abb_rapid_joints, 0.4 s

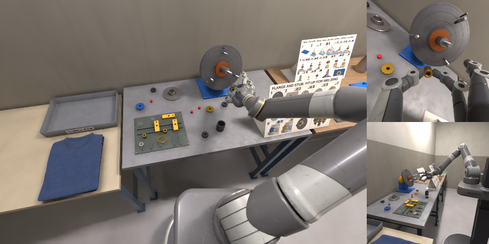R joints 69 48 55 126 -7 -33 24, 696 -118 1057, 88 13 -45, 40 -72 57, 16, tips 0 -20 175, 30 94 177, 0 19 178, -30 95 176. Torso joints 834. Base. Head 0 54. Camera 13 156 1694, 59 0 -81, 0 -100 0
MoveAbsJ [68.9,47.8,54.8,126.5,-6.6,-32.6,23.9], vmax, fine, tool0;
g_MoveTo 15.8;
Set_thumb [0.0,-20.4,175.4];
Set_index [30.3,94.2,176.6];
Set_middle [0.0,18.8,177.9];
Set_ring [-30.3,94.5,176.2];
Set_torso [834.1];
Set_base [0.0,0.0,0.0];
Set_head [-0.1,53.9];

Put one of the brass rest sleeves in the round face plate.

MoveAbsJ [71.5,57.0,58.2,113.4,-14.4,-22.8,26.8], vmax, fine, tool0;
g_MoveTo 0.8;
Set_thumb [0.0,-11.7,172.5];
Set_middle [0.0,4.7,172.8];
Set_ring [-30.3,94.2,176.3];
Set_base [-0.1,0.0,0.0];
